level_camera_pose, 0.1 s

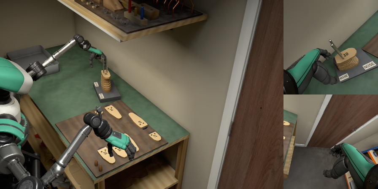R -56 970 995, 1 100 1, 100 -1 5, 61, tips 15 9 124, 21 85 126, 4 85 125, -12 86 122, -28 88 109. L -257 1058 1916, 6 100 -7, -93 3 -37, 71, tips 15 -4 125, 24 -89 125, 7 -90 126, -10 -41 61, -22 -40 56. Base. Camera 1248, 2 56 83, 100 -3 0
R486743499501600501600499505061t500500500i500500500m500500500r500500500l500500500 L436765729506600493407503463071t500500500i500500500m500500500r500500500l500500500 B500500500

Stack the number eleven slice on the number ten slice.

R486743499501600501600499505062t500499500 L427765725506600493408503461072r500501505l501500503
